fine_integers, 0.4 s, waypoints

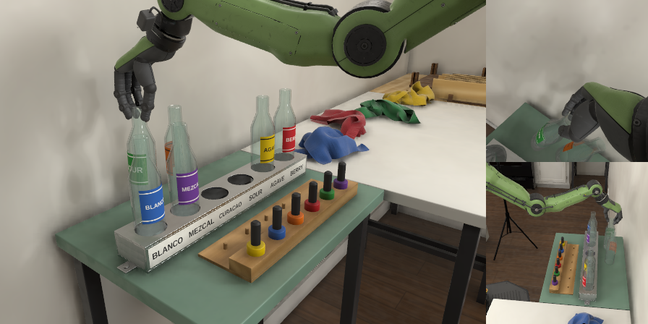R 720 -240 1036, 2 7 -100, 95 -30 0, 19, tips 15 30 124, 21 63 125, 4 64 126, -12 58 121. Base. Camera 330 396 1237, 27 -88 -38, -96 -29 -1
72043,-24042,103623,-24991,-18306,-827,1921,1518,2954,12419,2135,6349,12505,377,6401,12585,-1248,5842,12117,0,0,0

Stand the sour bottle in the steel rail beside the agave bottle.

68765,-25787,108034,-25663,-17394,-880,373,1624,4854,11768,2064,5265,12185,433,5580,12290,-1248,5823,12110,-3,0,1
